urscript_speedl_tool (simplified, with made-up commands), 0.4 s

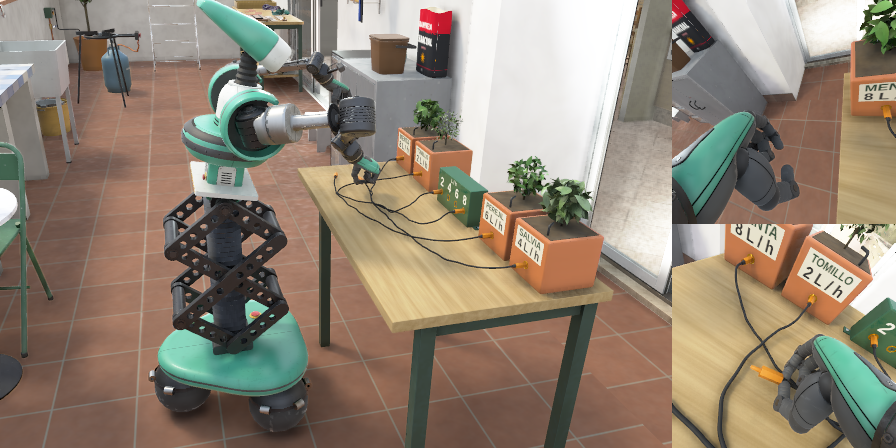R 106 732 1903, -9 98 20, 94 1 35, 0, tips 17 38 105, 19 54 107, 7 45 63, -10 42 56, -22 42 51. L 37 565 2246, 15 98 -14, -64 -1 -77, 12, tips 18 -28 107, 17 -66 108, 7 -43 75, -10 -40 66, -21 -39 59. Base. Camera 758, 1 42 91, 100 -1 0

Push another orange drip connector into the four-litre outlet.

right: speedl(in_tool([-0.064, 0.014, -0.058, -0.14, -0.01, 0.70]), a=5)
right: rq_move(255)
right: set_thumb([-0.002, -0.010, 0.012])
right: set_index([0.000, 0.008, 0.010])
right: set_middle([0.000, 0.002, -0.004])
right: set_ring([-0.002, 0.002, -0.001])
right: set_little([0.000, 0.001, -0.004])
left: speedl(in_tool([0.000, 0.000, 0.000, 0.00, 0.00, 0.00]), a=5)
left: rq_move(223)
left: set_thumb([0.000, 0.000, 0.000])
left: set_index([0.000, 0.000, 0.000])
left: set_middle([0.000, 0.000, 0.000])
left: set_ring([0.000, 0.000, 0.000])
left: set_little([0.000, 0.000, 0.000])
set_base([0.000, 0.000, 0.000])
